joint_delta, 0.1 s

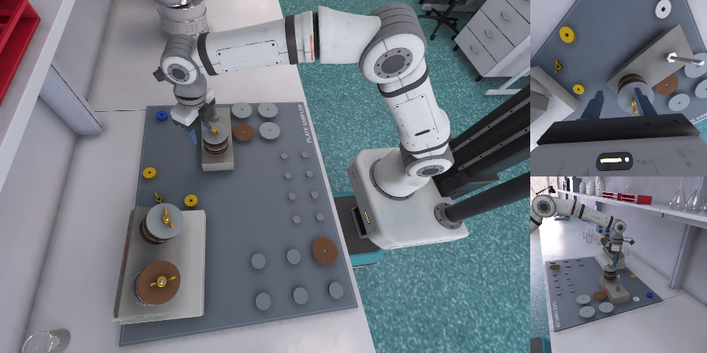R joints 11 38 70 0 71 24, 689 -125 166, 0 0 -100, -57 -82 0, 55. Torso joints 472. Base. Camera 618 296 710, -15 -44 -89, -99 13 10

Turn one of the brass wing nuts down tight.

R511480535500485474501 B500500500
